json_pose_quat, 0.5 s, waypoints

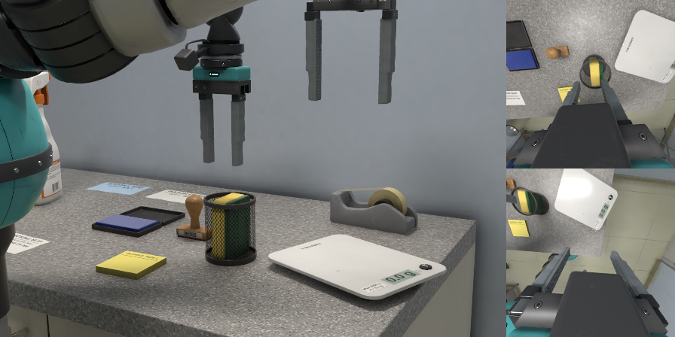R 368 -280 279, 0 0 -100, 0 -100 0, 80. L 452 -40 163, 0 0 -100, 1 -100 0, 41. Camera -405 -590 362, 85 49 -21, 50 -87 -1
{"right": {"position": [0.368, -0.280, 0.279], "rotation": [0.000, 1.000, 0.000, 0.000], "gripper": 0.080}, "left": {"position": [0.452, -0.040, 0.163], "rotation": [0.002, -1.000, -0.003, 0.002], "gripper": 0.041}}

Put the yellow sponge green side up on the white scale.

{"left": {"position": [0.450, -0.054, 0.135], "rotation": [0.001, -1.000, -0.004, 0.002]}}
